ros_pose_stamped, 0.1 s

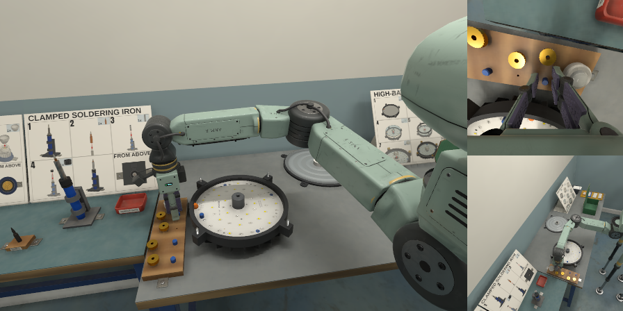R 597 436 37, 0 0 -100, 98 18 0, 24. Base. Camera 51 324 493, 88 -11 -47, -14 -99 -4
pose: {position: {x: 0.5975, y: 0.4359, z: 0.0367}, orientation: {x: 0.642, y: 0.767, z: -0.001, w: 0.000}}
gripper: {position: 0.0242}
base: {forward: 0.0000, left: 0.0000, turn_left: 0.000}

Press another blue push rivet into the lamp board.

gripper: {position: 0.0003}
